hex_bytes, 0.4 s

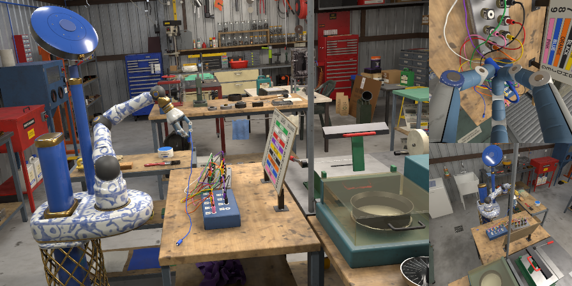R -165 495 1914, 52 85 -10, 66 -47 -58, 5, tips 0 -17 147, 7 0 142, -7 0 142. Base. Camera 1685, -2 27 96, 100 7 0

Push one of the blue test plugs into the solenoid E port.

A8969AB0F6757B440EF41800800800800800800800800800800800800
